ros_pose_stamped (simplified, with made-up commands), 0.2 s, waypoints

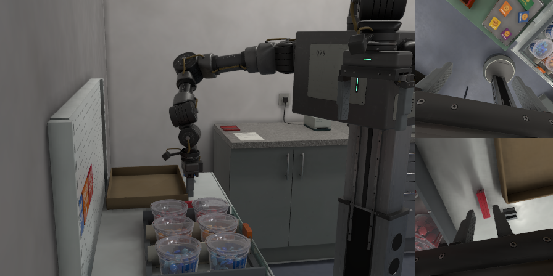R 400 -396 71, 0 0 -100, -42 -91 0, 32. L 505 382 471, 0 0 -100, 0 -100 0, 110. Base. Camera 1192 850 610, -56 -80 -22, -82 57 1
right_pose: {position: {x: 0.3996, y: -0.3957, z: 0.0714}, orientation: {x: 0.976, y: -0.216, z: 0.002, w: 0.001}}
right_gripper: {position: 0.0324}
left_pose: {position: {x: 0.5047, y: 0.3820, z: 0.4711}, orientation: {x: 1.000, y: 0.000, z: 0.000, w: 0.000}}
left_gripper: {position: 0.1100}
base: {forward: 0.0000, left: 0.0000, turn_left: 0.000}

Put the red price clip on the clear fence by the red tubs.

right_pose: {position: {x: 0.3998, y: -0.3957, z: 0.0483}, orientation: {x: 0.977, y: -0.215, z: 0.001, w: 0.001}}
left_pose: {position: {x: 0.5049, y: 0.3821, z: 0.4710}, orientation: {x: 1.000, y: 0.000, z: 0.000, w: 0.000}}
